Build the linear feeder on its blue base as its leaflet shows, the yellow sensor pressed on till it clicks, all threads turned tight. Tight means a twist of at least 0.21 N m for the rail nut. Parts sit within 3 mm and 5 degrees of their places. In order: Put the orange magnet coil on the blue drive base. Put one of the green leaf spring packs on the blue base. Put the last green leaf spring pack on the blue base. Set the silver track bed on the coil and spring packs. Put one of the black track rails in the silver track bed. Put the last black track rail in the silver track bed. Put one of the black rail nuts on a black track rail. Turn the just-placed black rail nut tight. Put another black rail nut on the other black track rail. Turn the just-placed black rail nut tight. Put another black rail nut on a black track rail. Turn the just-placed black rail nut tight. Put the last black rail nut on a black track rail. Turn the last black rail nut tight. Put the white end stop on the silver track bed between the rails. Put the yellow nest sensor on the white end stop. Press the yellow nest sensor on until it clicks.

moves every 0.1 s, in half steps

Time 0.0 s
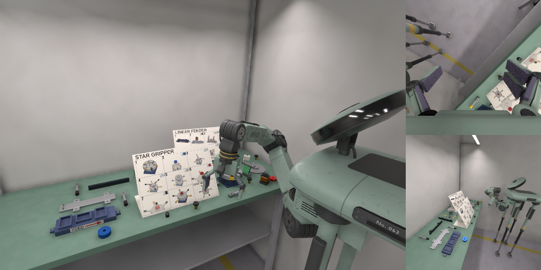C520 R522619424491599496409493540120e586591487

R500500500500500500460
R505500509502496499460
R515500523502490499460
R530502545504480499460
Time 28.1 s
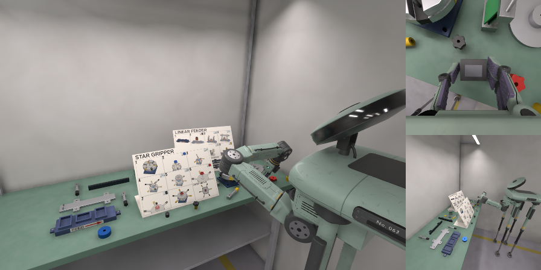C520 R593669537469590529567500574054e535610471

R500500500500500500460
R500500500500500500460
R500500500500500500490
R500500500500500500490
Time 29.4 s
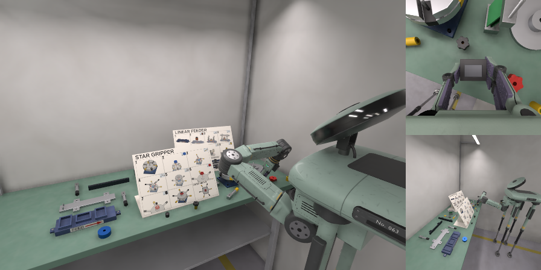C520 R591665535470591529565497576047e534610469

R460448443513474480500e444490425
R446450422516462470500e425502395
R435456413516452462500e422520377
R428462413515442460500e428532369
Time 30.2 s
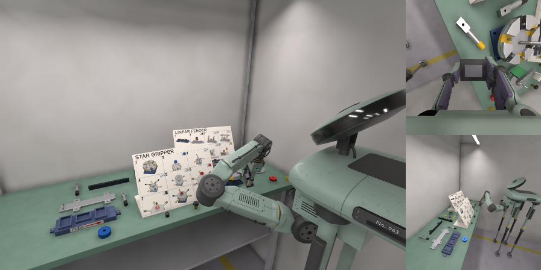C520 R563649501488594530480468593047e510616422

R425478428503420480500e497494399
R425482430503418482500e504492401
R426482434506416484500e508494406
R425484439508416485500e515492410
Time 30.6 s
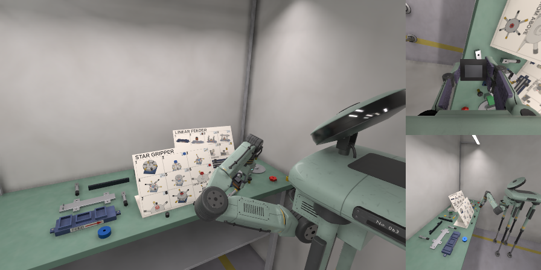C520 R547646487484595525428471563047e510615401

R429486442509418487500e518494413
R427488442511416488500e523494416
R428488446513418488500e525494424
R431488450514420490500e527492429
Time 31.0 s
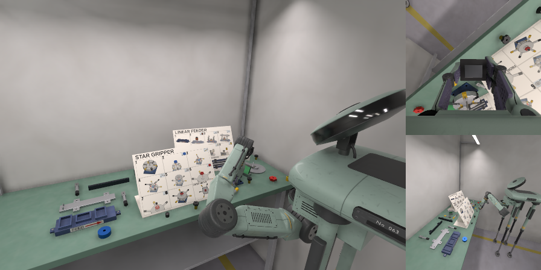C520 R531644476479595521403477508047e515614383

R431488450514420492500e529492435
R429490452516420491500e530494439
R431490456519420492500e530494445
R428492455519418492500e529494450
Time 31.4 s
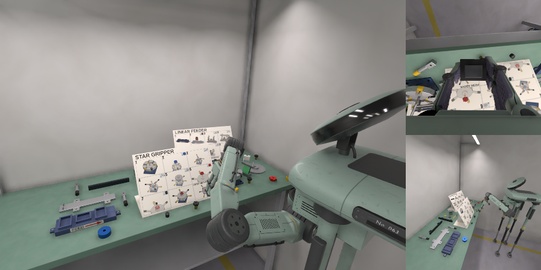C520 R516643466473595518415485449047e521613370

R426490455521418494500e529494456
R427490457522420496500e526496461
R427492459522422496500e525494465
R425492458524420497500e524496468
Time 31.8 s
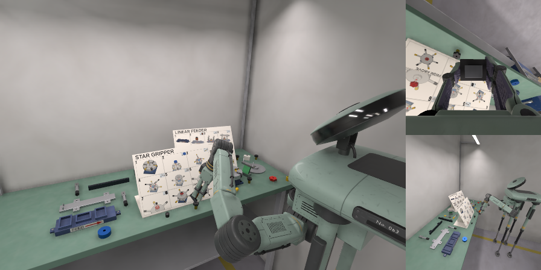C520 R500642457468593515458500409047e526612362

R423490458526420496500e521498473
R420490457526420496500e517498478
R418490455526422496500e514498483
R416490456527424498500e511496488
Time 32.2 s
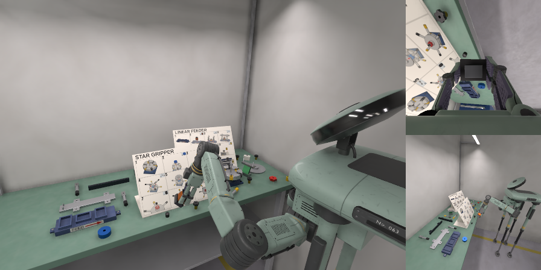C520 R483641447463592512516519403047e530612358

R411488453527422498500e507498494
R409488452525424499500e502496499
R404490449525428501500e499498502
R399488447526430503500e493502506
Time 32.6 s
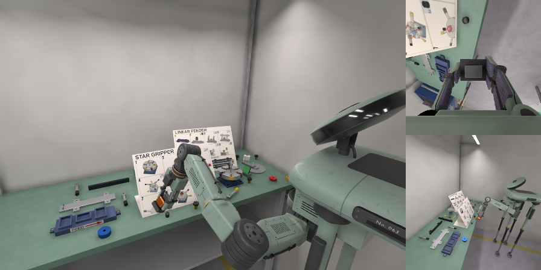C520 R462639437459591507564535431047e530612357

R403490447523438501500e490504509
R413490453520448503500e489500514
R435492463513464502500e491502511
R458492477507480502500e494502508
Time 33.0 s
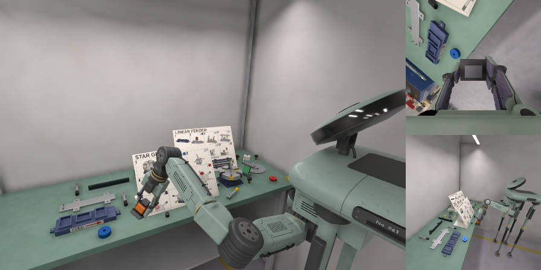C520 R446638428457590505582541460047e528613360

R483494491503492503500e497500503
R496494499501498502500
hold
hold
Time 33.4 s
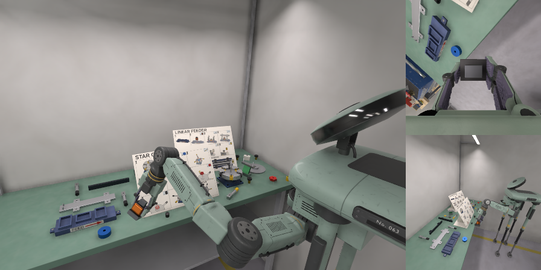C520 R444638427456590504583542463047e527613360

R502496501
hold
hold
R502494501
hold
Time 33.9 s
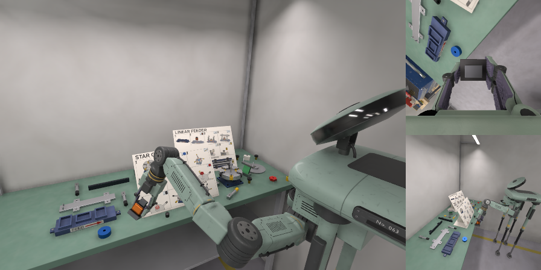C520 R444638427456590504583542463047e527613360

hold
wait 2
B503504498
R502496499 B508510496
B514517493
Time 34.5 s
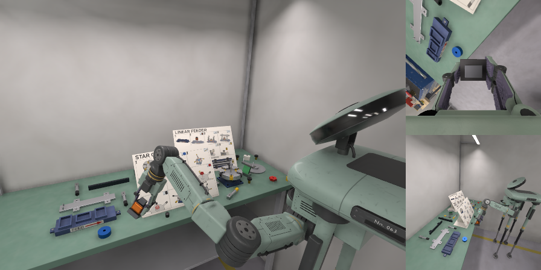C520 R443637428456590505582542463047e525613361

B519523490
B523529488
B527534486
B530537484
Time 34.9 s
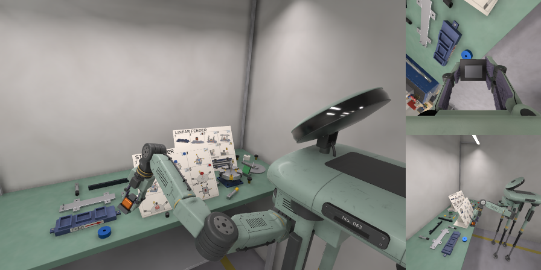C520 R432638434456590506581542460047e510613365

B532539483
B532540483
B532540483
B532539483
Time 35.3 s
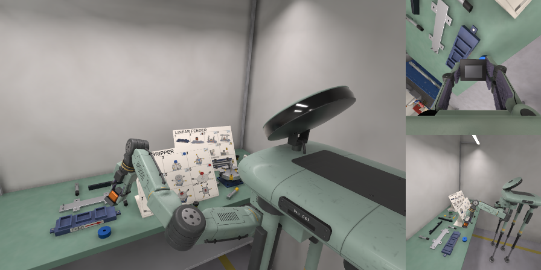C520 R412638447457590508579542456047e488613373

B529535485
R504494501501500502500 B526532487
B520526489
B516520491
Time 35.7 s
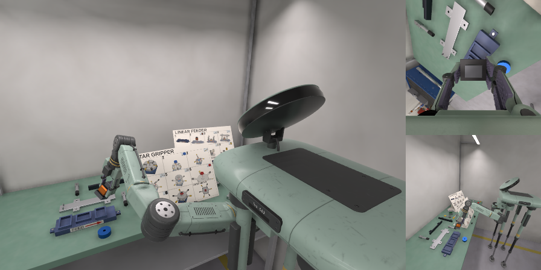C520 R397638458457590510577542453047e471613380

B511513494
B505506497
hold
hold
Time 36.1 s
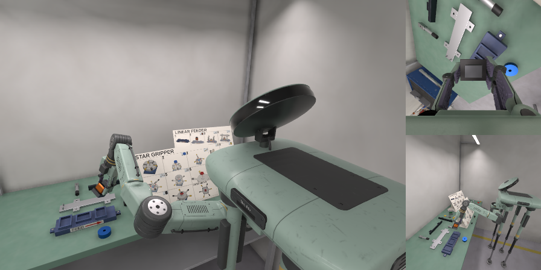C520 R394638461457590511577542452047e467613382

hold
hold
hold
hold
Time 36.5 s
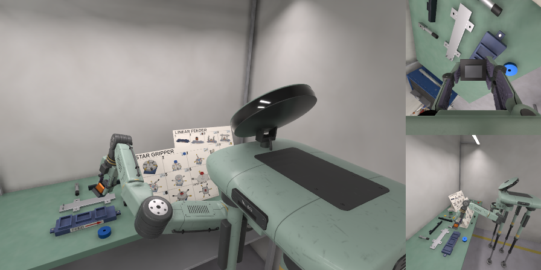C520 R394638460457590511577542452047e467613382

R493502496506492498500
R482508489511484495500
R467514481520468490500
R458518477530456487500
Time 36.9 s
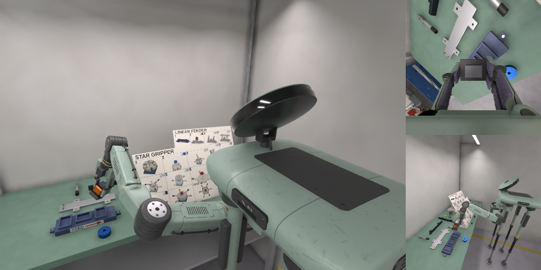C520 R391640459459590512582542461047e466616382

R453522476536448481500e490528503
R453524476539444476500e490528507
R453524476541442471500e487530512
R456528478541446469500e486534515
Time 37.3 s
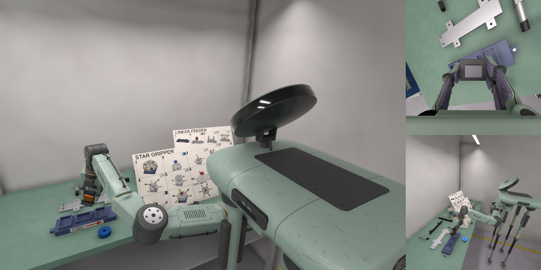C520 R381645454468592522595532506047e463623384

R460532478537452468500e486532517
R468536482529462473500e486532517
R478532488520476482500e494524508
R488526493512486490500e495518504
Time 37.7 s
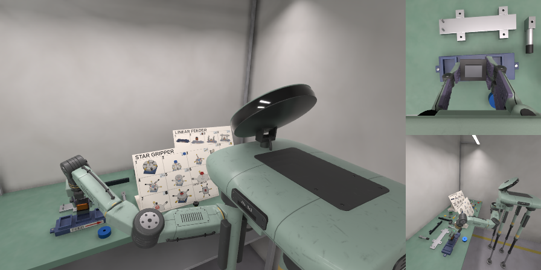C520 R373654450480591537590502543047e460629388

R494516495e498508499
R499510498500498500500
R501504498
R501502498
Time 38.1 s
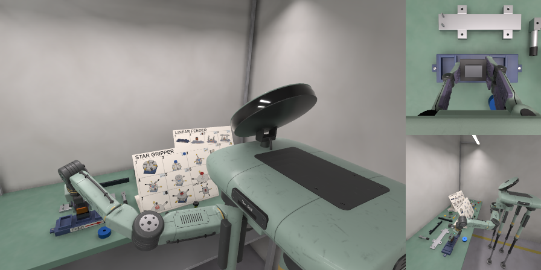C520 R372658449480590538589500545047e460631387

hold
hold
hold
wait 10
R499496498499500498500
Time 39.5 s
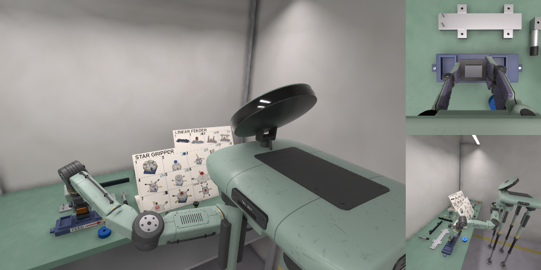C520 R372658449480590538589500545047e460631387

R499498498497500497500
R500498500494500495500
R501500502494498495500
R501502502
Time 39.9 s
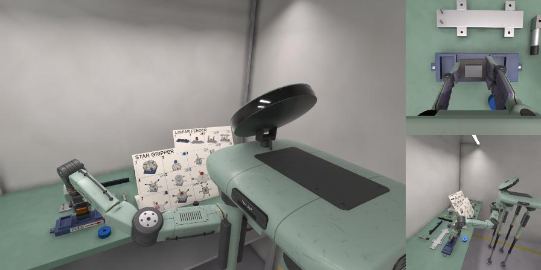C520 R371658450483592535589499546047e459630390

R502504499498500499500
R501506498
R501506498
R499510498
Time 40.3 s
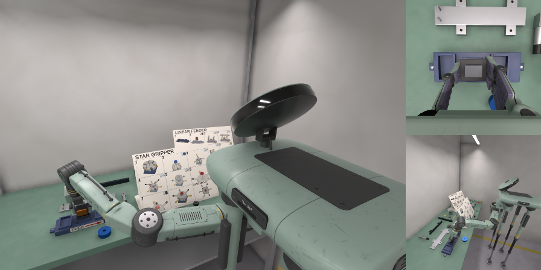C520 R371661449484593534589499546047e459631390

R500510500
R502508499
R502502499
hold
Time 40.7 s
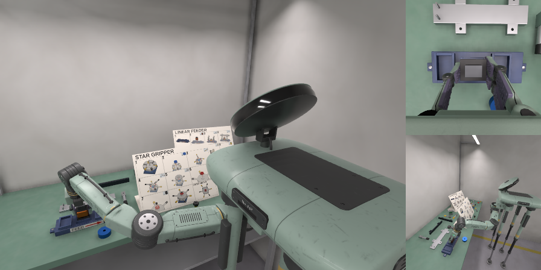C520 R372662449484592534589499546047e459632390

hold
hold
R500502500500500500515
hold
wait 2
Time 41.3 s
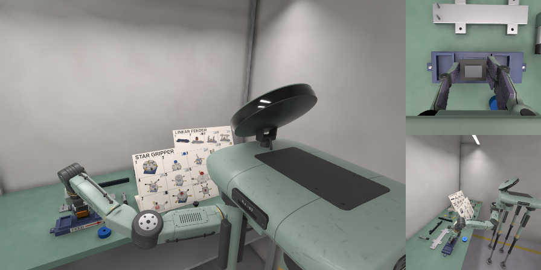C520 R372663449484592535589499546059e459632390

hold
hold
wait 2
R500494500
R500484500
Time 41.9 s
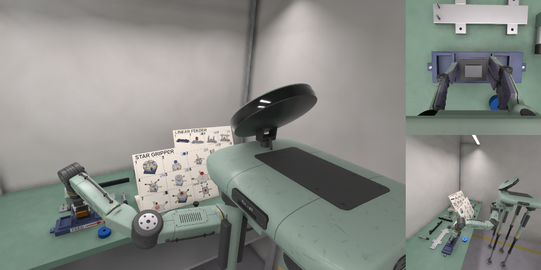C520 R372662449484592534589499546062e459632390

R500464500
R504448501498500501486
R524440503495504504500e507462494
R546440507490508509500e518464470
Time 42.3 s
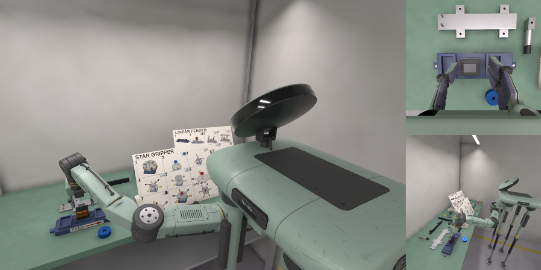C520 R375651450482593532590502544062e460627390

R573448508482514518500e530472445
R595460511478520523500e537476435
R608474514472524525500e542472437
R617480515468526526500e541466448
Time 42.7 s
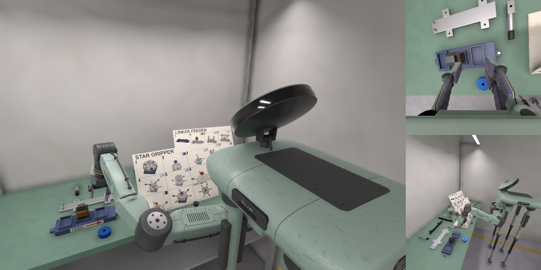C520 R395643452468593519592526529048e467621378

R620484517469530522500e537468458
R620486519474532516500e531470470
R619488521479534508500e524478476
R619490523484538503500e520486482
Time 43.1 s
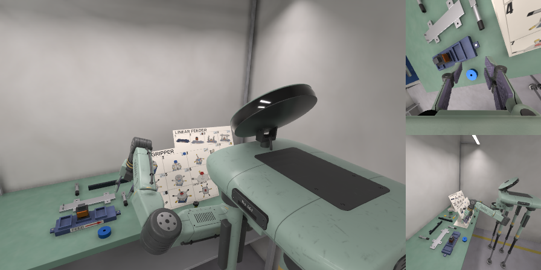C520 R417641456460591511592539505048e474615370

R619492523486540496500e514488490
R616494526488540493500e506490498
R617494530487542491500e499490504
R620496531486544489500e492490515
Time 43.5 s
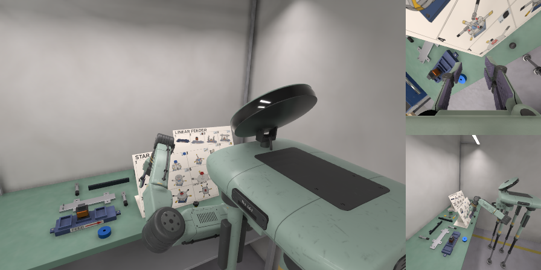C520 R442639461466593513589537474048e476612368

R618496534486546488500e485490525
R617496536487546485500e491470528
R618498540486548481500e496454535
R619498542486550479500e484460551
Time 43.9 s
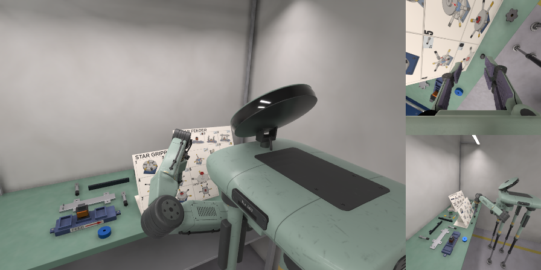C520 R470639469480597512576523439048e475606374

R618500546484550482500e468474568
R615500549487550483500e464478582
R611500551487548485500e456492597
R605498550490548488500
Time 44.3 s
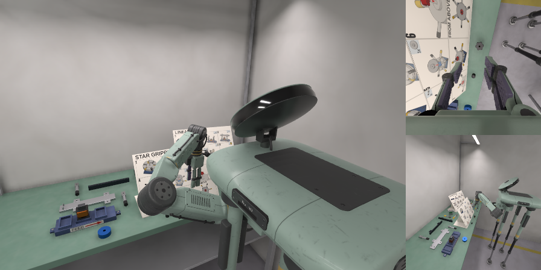C520 R494639479493600506551508414048e468601390

R567498535496530493500
R527498515
R502498501501502496500
hold
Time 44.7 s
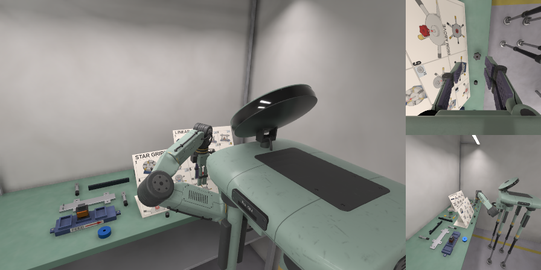C520 R500638481497600505543506410048e465600399

R501500502
hold
hold
R541500527500520500500
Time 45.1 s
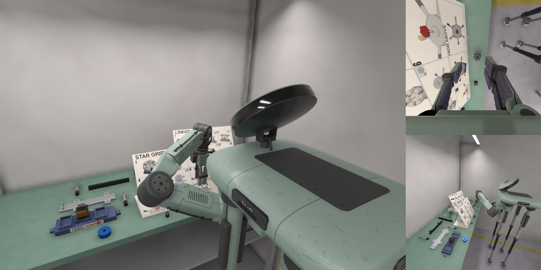C520 R501638482497600505542506410048e465600399

R584500552500540500500
R605502567503548503500e488480620
R602502570509548503500e487502631
R599502573516548504500e496506628
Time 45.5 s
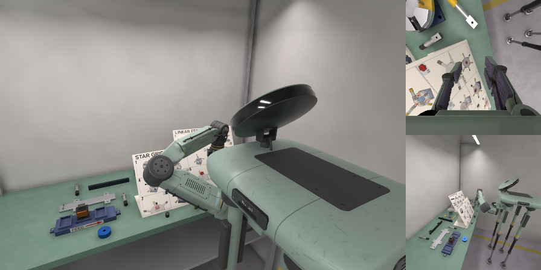C520 R520639494497600509513509401048e463597423

R594502577520546503500e501520631
R592500579522544504500e509518622
R590502586524544503500e518526624
R587502591524542503500e527530619
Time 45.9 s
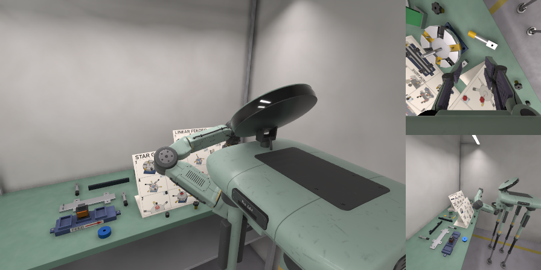C520 R542639513500597525476524406048e465600449

R584502592520540503500e536522608
R580502595512538505500e546518607
R575504597504536505500e557530615
R571506598493534506500e571526612
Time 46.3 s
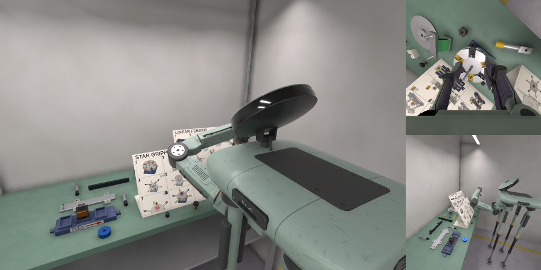C520 R558640533504596529451527417048e476605473

R567508599483532507500e586510602
R564508602476530509500
R560508603473528508500
R553510601475526507500e621498577
